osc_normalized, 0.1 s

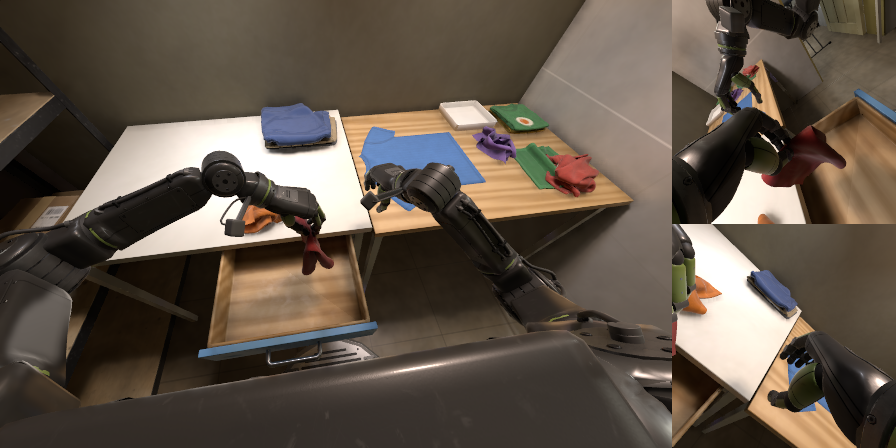R 468 -165 936, 21 4 -98, 96 17 21, 53, tips 15 13 125, 21 81 125, 4 81 125, -12 82 122, -27 84 110. L 393 15 925, 0 -11 -99, 0 99 -11, 3, tips 17 -42 122, 22 -60 126, 4 -59 125, -13 -53 122, -28 -55 109. Base. Head -8 55. Camera 94 -10 1374, 57 -8 -82, -14 -99 0

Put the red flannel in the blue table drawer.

[0.000, 0.000, 0.000, 0.000, 0.000, 0.000, -0.12, 0.000, 0.000, 0.000, 0.000, 0.000, 0.000, 0.000, 0.000, 0.000, 0.000, 0.000, 0.000, 0.000, 0.000, 0.000, -0.018, -0.042, -0.066, -0.014, 0.005, 0.006, 1.00, 0.000, 0.000, 0.000, 0.000, 0.000, 0.000, 0.000, 0.000, 0.000, 0.000, 0.000, 0.000, 0.000, 0.000, 0.000, 0.000, 0.000, 0.000, 0.000, 0.000]
